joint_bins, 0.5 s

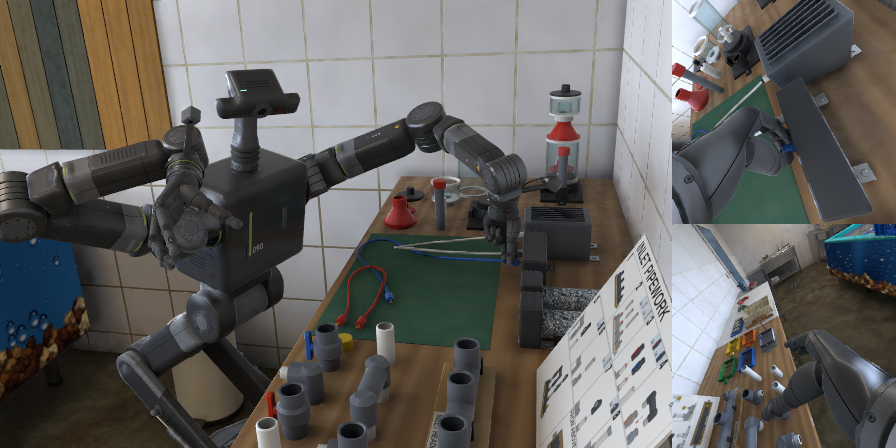R joints 37 117 20 139 -103 102 -19, 362 -414 306, 87 -10 -48, -16 -99 -7, 96, tips 15 -12 123, 21 106 124, 4 106 125, -13 107 122, -28 104 102. L joints 126 27 -122 71 -75 100 -28, 582 261 49, 13 -19 -97, 44 -87 23, 8, tips 14 -35 124, 23 -59 126, 5 -58 125, -10 -43 56, -22 -42 51. Torso joints 171. Base. Camera 1101 -1052 669, -57 75 -35, 81 58 -7

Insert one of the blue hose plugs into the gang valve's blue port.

129 128 128 128 128 128 128 255 128 128 128 128 128 128 128 128 128 128 128 128 128 128 128 130 132 128 140 128 127 135 5 126 149 136 130 114 132 129 116 132 128 130 133 128 130 133 128 128 128 128
